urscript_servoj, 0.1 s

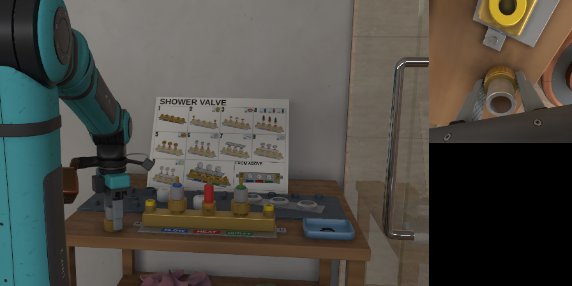R joints 8 -7 122 0 65 -121, 551 -69 18, 0 0 -100, -92 -39 0, 45. Camera -603 -155 421, 97 -13 -19, -13 -99 1
servoj([0.1411, -0.1147, 2.1248, 0.0025, 1.1288, -2.1150])
rq_move(151)

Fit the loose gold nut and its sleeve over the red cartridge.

servoj([0.1394, -0.1168, 2.1236, 0.0009, 1.1299, -2.1126])
rq_move(183)
